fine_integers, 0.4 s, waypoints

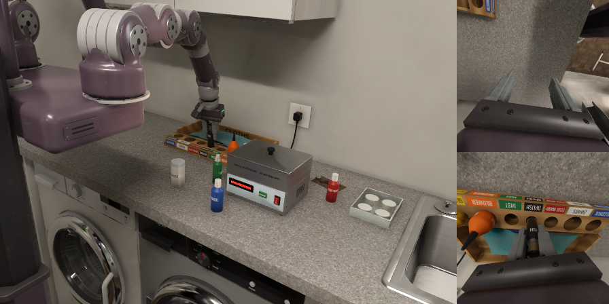R 615 -14 84, 22 7 -97, -30 95 0, 24. L 403 294 255, 0 0 -100, -100 1 0, 70. Base. Camera -423 -793 579, 76 51 -40, 57 -82 5
61516,-1427,8355,-4431,28734,554,2420,40262,29411,25482,22110,-22258,-41,7049,0,0,0

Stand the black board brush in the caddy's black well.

61665,-1491,7768,-4427,28734,558,2137,40254,29403,25485,22108,-22257,-38,7049,19,-10,-2
